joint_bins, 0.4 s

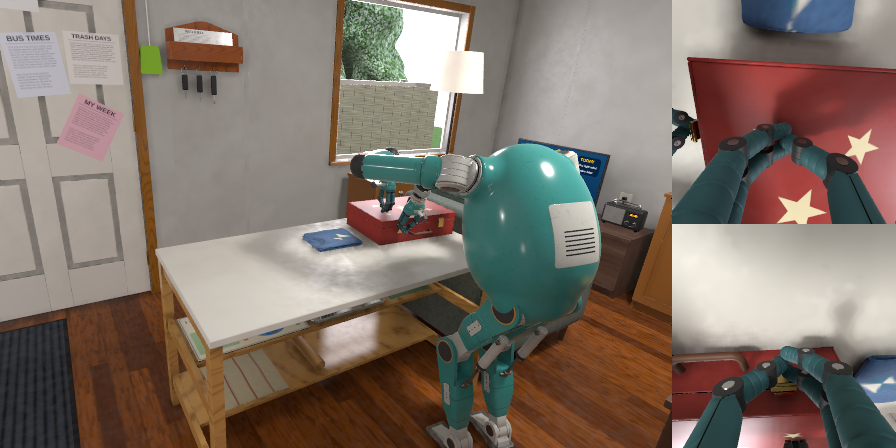R joints 101 8 -78 92 55 -92 10, 404 165 78, 34 3 -94, -9 100 0, 0, tips 0 -4 145, 12 4 146, -12 4 147. L joints 92 58 -65 92 -95 89 59, 546 188 120, 0 -1 -100, 100 9 0, 0, tips 0 4 143, 12 -1 145, -12 0 145. Torso joints 407. Base. Camera -975 1093 684, 86 -38 -34, -39 -92 6

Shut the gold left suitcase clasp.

133 130 128 126 133 130 127 0 128 129 127 128 127 127 128 128 128 128 128 128 128 128 128 128 0 128 128 128 128 128 128 128 128 128 128 128 128 128
